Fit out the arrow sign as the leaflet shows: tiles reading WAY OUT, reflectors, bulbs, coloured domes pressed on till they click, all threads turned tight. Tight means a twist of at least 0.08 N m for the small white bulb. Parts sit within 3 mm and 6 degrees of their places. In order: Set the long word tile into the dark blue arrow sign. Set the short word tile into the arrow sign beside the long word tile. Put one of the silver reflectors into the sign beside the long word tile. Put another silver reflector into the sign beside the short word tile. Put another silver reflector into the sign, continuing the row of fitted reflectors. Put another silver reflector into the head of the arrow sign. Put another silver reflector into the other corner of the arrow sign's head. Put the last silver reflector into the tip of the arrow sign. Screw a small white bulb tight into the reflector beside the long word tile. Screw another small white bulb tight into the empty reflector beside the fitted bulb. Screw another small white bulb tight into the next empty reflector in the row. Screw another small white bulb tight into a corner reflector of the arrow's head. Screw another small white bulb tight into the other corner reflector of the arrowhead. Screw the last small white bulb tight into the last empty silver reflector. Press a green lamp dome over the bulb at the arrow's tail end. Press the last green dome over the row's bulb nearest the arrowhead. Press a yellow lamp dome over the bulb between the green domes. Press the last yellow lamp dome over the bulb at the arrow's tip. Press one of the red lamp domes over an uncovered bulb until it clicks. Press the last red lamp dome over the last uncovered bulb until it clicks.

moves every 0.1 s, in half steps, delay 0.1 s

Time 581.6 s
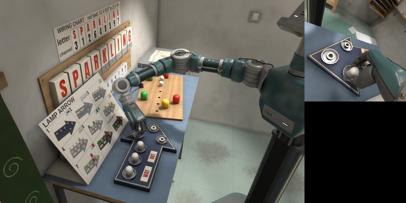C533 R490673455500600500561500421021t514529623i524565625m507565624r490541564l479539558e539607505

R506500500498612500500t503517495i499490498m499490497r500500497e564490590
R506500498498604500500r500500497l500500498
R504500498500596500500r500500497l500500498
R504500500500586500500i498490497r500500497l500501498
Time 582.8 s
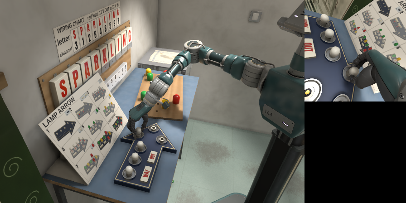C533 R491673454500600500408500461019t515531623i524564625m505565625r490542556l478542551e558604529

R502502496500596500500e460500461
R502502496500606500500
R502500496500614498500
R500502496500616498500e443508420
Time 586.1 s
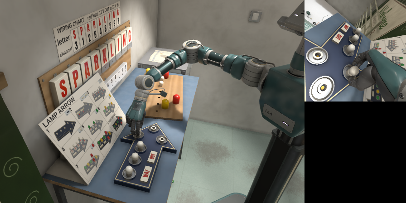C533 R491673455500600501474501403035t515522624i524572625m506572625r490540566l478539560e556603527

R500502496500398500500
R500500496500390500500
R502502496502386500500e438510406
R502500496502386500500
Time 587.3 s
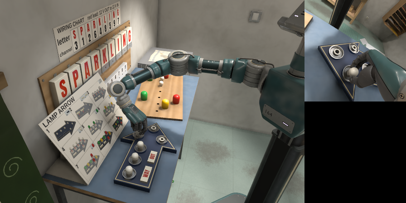C533 R490673455500600499583500445021t513528625i524563626m506564626r490540566l478539560e535606496

R504502502500616500500t504520493i498489496m499490495
R504502502500616500500r500500497l501500497e567490601
R504500500498610500500r500500497
R504500500498602500500t504517495r500500497l501500497
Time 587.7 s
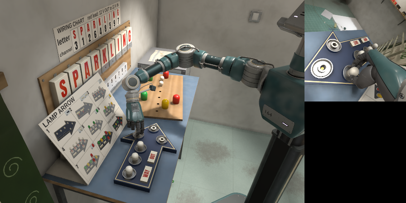C533 R490674455500600501516501401019t514530623i524564625m506565625r490540563l479539557e546605517

R504502500498592500500r500500497
R504502500500580500500
R504502500500570500500r500501497l500500498
R504502500500566502500
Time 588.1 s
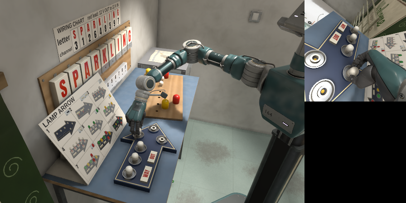C533 R491674454501600501455501411019t515531623i524564625m506565625r490540560l479539554e556603527

R504502498500566502500e517494515
R504502498500566500500i498488496r499501498l500501499
R504502498500566500500
R504502496500570500500
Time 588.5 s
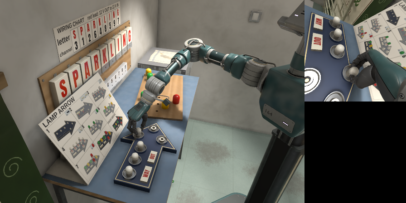C533 R491674454501600500419500441019t515531624i525564625m506564625r490541557l479540552e558602529

R504502496500580500500t502517494r500502499l500501499
R502502496500588500500
R502502496500598500500e457500457
R502502496500608500500
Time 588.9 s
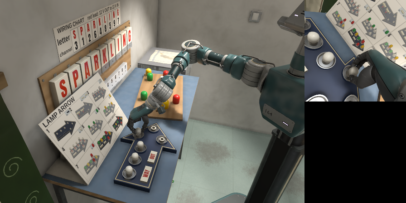C533 R491674454501600499400501496019t515530623i525564625m506564625r490543556l478541551e554603526

R500500496500614500500e441500426
R500500496500614500500
R500500496502614498500
R500500498500614498500t501516495i498490497m500492497l500501500e459512421
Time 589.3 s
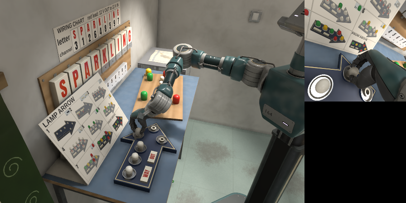C533 R490674454500600499429500570019t515530623i525563625m506564624r490543556l478541551e542603510

R500500498500580500500t501507498i499496499m500497499
R502500496502530500500t501500500i500501500m500501500l500499500
Rt501499500i500501500m500501500l500499500
R502500498500496500500t501499500i500502500m500501500
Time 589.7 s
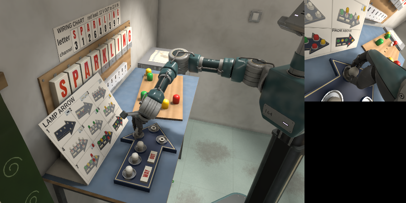C533 R490674454500600500466500594022t515528624i525565625m506565625r490543556l478541551e536605498

R502500498500466500500t500498500i500502500m500502500
R502500498500422500500t500496500i500504500m500504500
R502500500502394500500t500495500i500505500m500506500r500498504l501500503e544488589
R504500500502386502500i499504500m500504500r500499504l501499503
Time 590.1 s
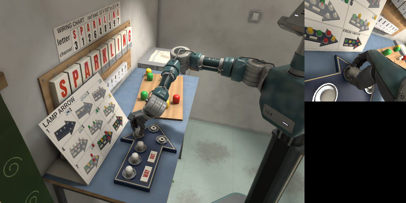C533 R490674454501600500435500576028t515525624i525568625m506569625r490543556l478541551e538604503

R504500498500384502500t500498501r500498507l500500504
R504500498500384500500t500499501l500500503
R504500500500392502500i500501500r500500503l500500503e565498578
R502500500500404502500r500500502
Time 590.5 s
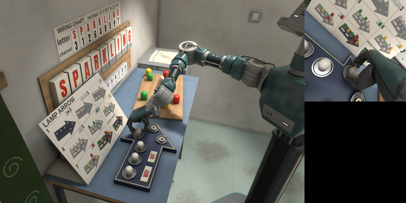C533 R491674454501600501400501503035t515522624i524571625m506572625r490540563l478540556e550603521

R502500500498412502500r500500502l500500502
R500500500498422500500l501500501
R500498502498430500500r500500501l501500501
R498500500500434502500
